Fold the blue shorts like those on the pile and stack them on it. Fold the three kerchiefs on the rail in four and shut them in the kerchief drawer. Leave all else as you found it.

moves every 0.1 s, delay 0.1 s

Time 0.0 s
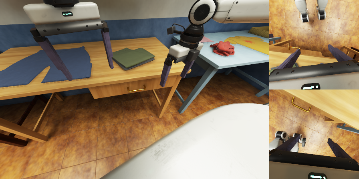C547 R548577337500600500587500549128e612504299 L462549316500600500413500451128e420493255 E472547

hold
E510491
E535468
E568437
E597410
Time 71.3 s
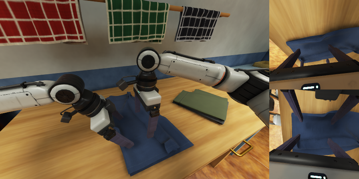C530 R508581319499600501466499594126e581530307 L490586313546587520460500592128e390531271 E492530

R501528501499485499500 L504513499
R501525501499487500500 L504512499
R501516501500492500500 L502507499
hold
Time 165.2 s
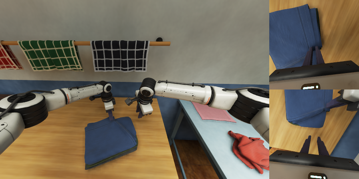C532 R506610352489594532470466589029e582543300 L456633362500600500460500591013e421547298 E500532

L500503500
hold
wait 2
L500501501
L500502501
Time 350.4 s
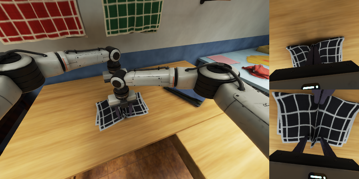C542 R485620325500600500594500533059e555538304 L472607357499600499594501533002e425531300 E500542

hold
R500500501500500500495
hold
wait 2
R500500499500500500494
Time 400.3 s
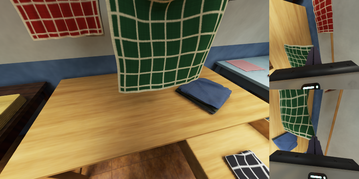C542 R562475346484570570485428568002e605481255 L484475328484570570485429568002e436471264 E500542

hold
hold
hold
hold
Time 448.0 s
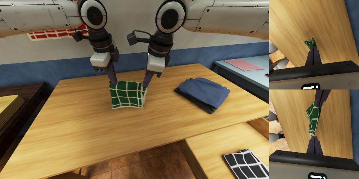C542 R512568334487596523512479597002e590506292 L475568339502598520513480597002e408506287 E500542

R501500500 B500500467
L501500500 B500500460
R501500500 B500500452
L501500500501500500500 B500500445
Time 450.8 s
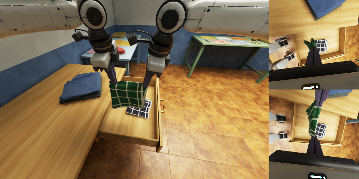C542 R512568334487596523513479597002e590506291 L474568339502598521513479597002e408506287 E500542

hold
hold
R500500500
hold
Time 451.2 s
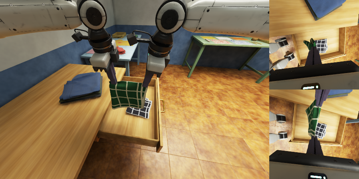C542 R512568334487596523513479597002e590506291 L474568339502598521513479597002e408506287 E500542

hold
hold
R503501506501500499500 L503501506501500500500
R507503512502501499500 L507503513502501500500
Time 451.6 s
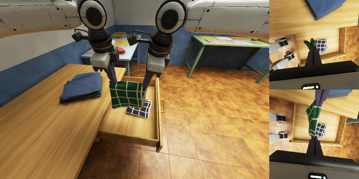C542 R512568334487596523513478597002e590506291 L474568339502598521513479597002e408506287 E500542

R512506520504501499500 L512506521504501499500
R514507525505501498500 L514507526506501499500
R514508527505501498500 L514508529506501499500
R513509528506502498500 L513509529506501499500
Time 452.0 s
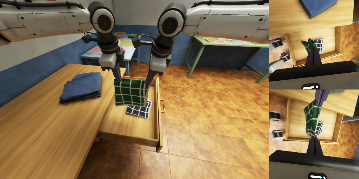C542 R516571344490595529514473595002e591508291 L479571349503596527514473595002e412508290 E500542

R512511528506502498500e499504502 L512511529506501499500e513506507
R511511529506501498500e497503503 L510511529506501499500e513506506
R509511529506501498500 L508512529506501499500e512509507
R508512529505501498500 L507513529506500499500e511511507
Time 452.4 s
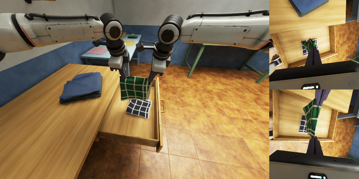C542 R522575356493593537515465592002e591510293 L484575362505594535515465593002e419511294 E500542

R506513529505501498500 L506513530506500499500e512511507
R506514528505500498500 L505514529506500499500e512512507
R505516528505500498500 L505515528505500499500e512513506
R504516528506501498500 L505516528505500499500e512513505
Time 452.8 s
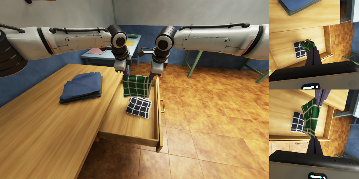C542 R524582369496590543514458590002e588514295 L487582375506591542515458589002e425517297 E500542

R504518526506501498500 L504518527506500499500
R503519525505501498500 L503520525506500499500
R503522522504501498500 L503522522505500499500
R502525519504500499500 L502524519504500499500
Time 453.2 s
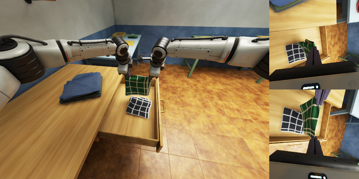C542 R525590380499587549514451586002e583520298 L488590386508587548514451586002e430523300 E500542

R502527516503500499500 L501526516503500499500
R502527513503501499500 L502527513503500500500
R501522510 L501523510
R500516506 L500516506
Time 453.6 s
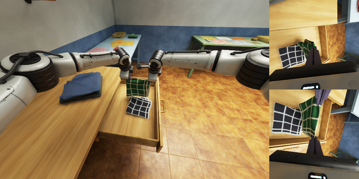C542 R526602387501585553514448584002e580527301 L489602393508585552514448584002e434531302 E500542

R500508502501500499500 L500508503
hold
R500500500500500500500
hold
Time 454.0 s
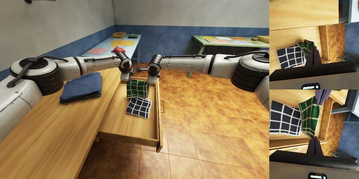C542 R526605388502584554513447584002e578530302 L489605394508585552514447584002e436535302 E500542

hold
hold
hold
hold
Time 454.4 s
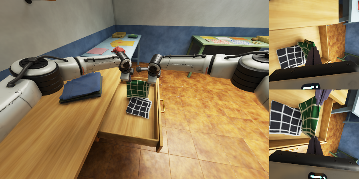C542 R526605388501585553514447584002e578530302 L489605394508585552514447584002e436535302 E500542

hold
hold
hold
hold
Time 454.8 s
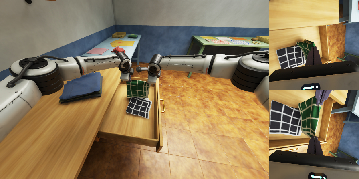C542 R526605388501585553514447584002e578530302 L489605394508585552514447584002e436535302 E500542

hold
hold
hold
hold
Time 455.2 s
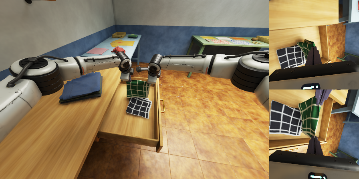C542 R526605388501585553514447584002e578530302 L489605394508585552514447584002e436535302 E500542

hold
R503502500 L502503499501500499500
R505505499 L505506499
R508510498501500499500e504499499 L507510498501500500500
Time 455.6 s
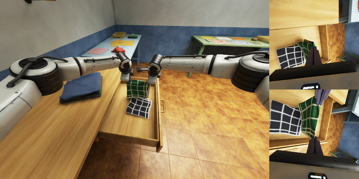C542 R527605388501585553514447584002e578530302 L490606394509585553513447584002e436535302 E500542

R509512496501501498500 L508511496501500500500
R506512493 L507512492502500499500e498499500
R503511489501500499500 L503511489
R500509486 L500509487501500500500
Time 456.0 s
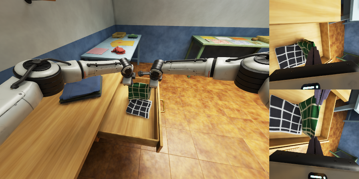C542 R530611385503584554513446583002e580530301 L493611391509583554513445582002e436536302 E500542

R499507485 L499507486
R499507485501501500500 L498507485
R499508485 L498508485501500500500
R498509486500500499500 L498509486
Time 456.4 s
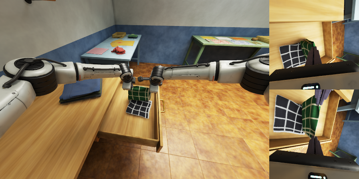C542 R529614379504583556513444582002e584531300 L492614385509583555513444582002e432535302 E500542

R498509486500500499500 L498509486
R497509486 L497510486
R498510486501500499500 L498510486
R498510487 L498510487501500500500
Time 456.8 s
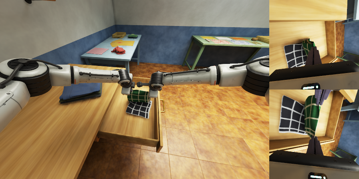C542 R528618373504583556513444582002e585532300 L491618379509582556513443581002e428535301 E500542

R498510487 L497510487
R498510487500501500500e498502501 L497511487e493500498
R497511487501501499500e497502501 L497511488e495501499
R497511488e498504501 L498511488501500500500e496504499
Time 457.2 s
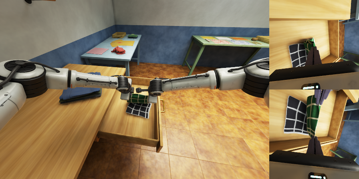C542 R528622367505582557513443581002e585533300 L490623373509582557513442581002e425536301 E500542

R498512488e499506501 L498512488e496505498
R498512488e500505500 L498512488e496504500
R497512489501500500500 L498512488
R497512489 L498512489501500499500
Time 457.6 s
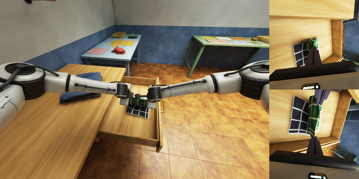C542 R527627362506582558513442581002e584535300 L490628368510581557513442580002e423537300 E500542

R498512488 L497512489
R498513488 L497513489
R498513489501500500500 L498513488501500500500
R498512489 L498512489
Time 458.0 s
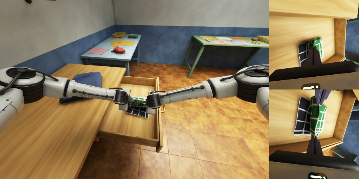C542 R526633357506581558513442580002e584538301 L489633363510581558512441580002e421541300 E500542

R498511489502500500500 L498512489501499500500
R498512488 L498512489501499500500
R498513489501500499500 L498512489502500500500
R498513489501500499500 L497513489
